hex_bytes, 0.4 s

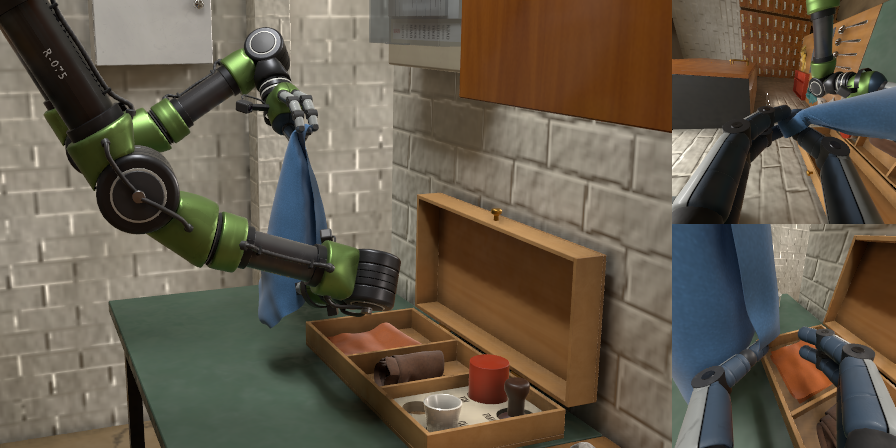R -2 423 1400, 8 26 96, 99 -16 -4, 32, tips 0 -25 145, 12 24 147, -12 24 147. L -49 169 1424, 35 17 -92, -6 98 16, 0, tips 0 3 145, 12 -1 146, -12 -2 146. Base. Camera 586, 0 23 97, 100 0 0

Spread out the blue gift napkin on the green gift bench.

8077FB808800800800BE2800800800800800800800800800800800800800800800FFF800800800800800800800800800800800800
